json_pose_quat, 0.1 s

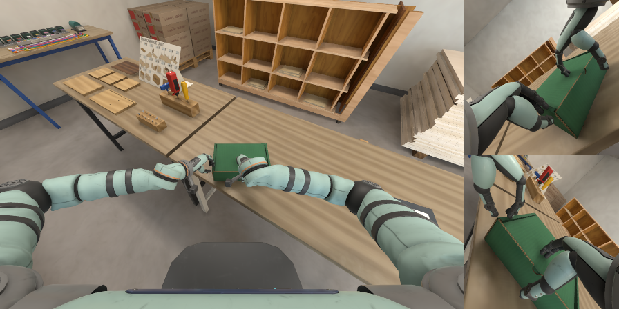R 428 -35 82, 9 1 -100, 98 15 10, 69, tips 13 -2 104, 18 79 105, 3 81 104. L 442 91 83, 23 -32 -92, -83 42 -36, 14, tips 13 -26 105, 18 -53 105, 3 -52 106. Base. Head 0 49. Camera 89 1 611, 63 0 -78, 0 -100 0
{"right": {"position": [0.428, -0.035, 0.082], "rotation": [0.032, 0.652, 0.757, 0.035], "gripper": 0.069, "thumb": [0.013, -0.002, 0.104], "index": [0.018, 0.079, 0.105], "middle": [0.003, 0.081, 0.104]}, "left": {"position": [0.442, 0.091, 0.083], "rotation": [0.018, -0.499, 0.843, -0.201], "gripper": 0.014, "thumb": [0.013, -0.026, 0.105], "index": [0.018, -0.053, 0.105], "middle": [0.003, -0.052, 0.106]}, "base": [0.000, 0.000, 0.000], "head": [0.001, 0.854]}

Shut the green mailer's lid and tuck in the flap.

{"right": {"position": [0.429, -0.035, 0.080], "rotation": [0.030, 0.652, 0.757, 0.032], "gripper": 0.066, "thumb": [0.013, 0.000, 0.104], "index": [0.018, 0.077, 0.105], "middle": [0.003, 0.076, 0.105]}, "left": {"position": [0.442, 0.091, 0.074], "rotation": [0.013, -0.502, 0.843, -0.193], "gripper": 0.010, "thumb": [0.013, -0.025, 0.105], "index": [0.018, -0.045, 0.103], "middle": [0.003, -0.053, 0.106]}}
